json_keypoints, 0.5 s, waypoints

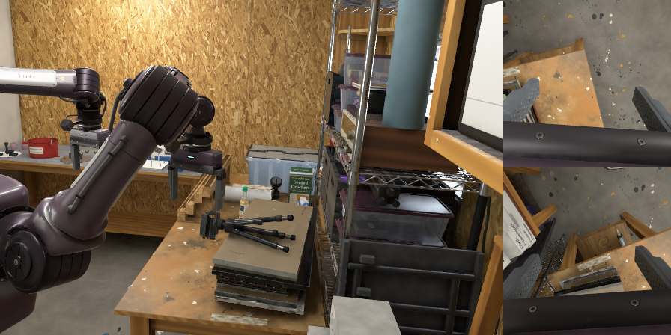R 431 -275 532, 0 1 -100, 0 100 1, 110. L 531 144 511, 0 0 -100, 0 100 0, 110. Base. Camera -326 -740 861, 88 38 -27, 41 -91 6
{"right": {"points": [431.0, -275.9, 651.7, 431.2, -340.3, 531.4, 431.2, -210.3, 532.1]}, "left": {"points": [531.4, 144.2, 631.4, 531.3, 209.4, 511.6, 531.3, 79.4, 511.3]}, "base": [0.0, 0.0, 0.000]}

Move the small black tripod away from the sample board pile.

{"right": {"points": [431.2, -275.3, 651.8, 431.4, -339.8, 531.5, 431.5, -209.8, 532.1]}, "left": {"points": [531.6, 144.8, 631.3, 531.5, 209.9, 511.4, 531.5, 79.9, 511.3]}, "base": [104.4, 126.7, -0.115]}
